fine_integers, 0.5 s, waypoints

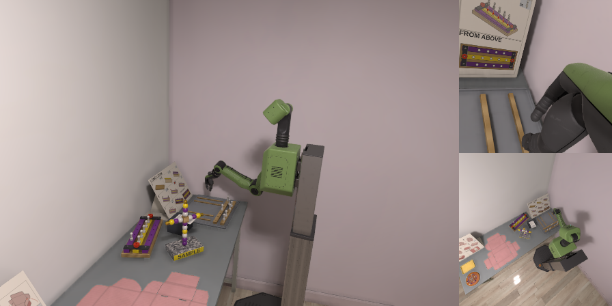R 582 -340 113, 0 0 -100, 82 -57 0, 9, tips 15 30 124, 15 64 125, 7 43 74, -10 40 66. Base. Camera -151 1375 895, 32 -91 -26, -94 -34 6
58177,-34033,11254,27833,14563,46,883,1458,2985,12446,1535,6422,12527,659,4315,7378,-976,4008,6583,0,0,0

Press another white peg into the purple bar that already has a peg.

45643,-39762,7906,30112,8928,42,873,1468,3023,12451,1514,6349,12545,651,4345,7322,-976,4008,6593,2,0,-4
